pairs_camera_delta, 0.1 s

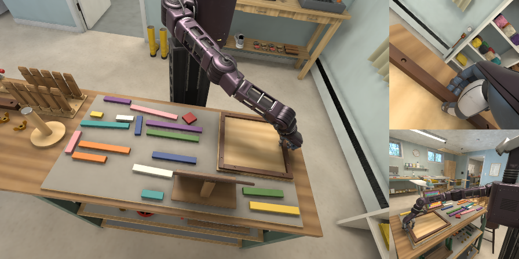R 373 63 774, -9 56 82, 99 15 1, 17, tips 13 24 105, 20 53 106, 6 53 105, -8 34 48, -18 34 44. Base. Camera 665, 9 -58 -81

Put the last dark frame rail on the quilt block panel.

position x=+0 y=+0 z=+0 grip=+13 thumb thumb_x=+0 thumb_y=-7 thumb_z=+0 index index_x=+0 index_y=+7 index_z=+0 middle middle_x=+0 middle_y=+8 middle_z=+0 ring ring_x=+0 ring_y=-1 ring_z=+2 little little_x=+0 little_y=-2 little_z=+2 | base forward=+0 left=+0 turn_left=+0.0
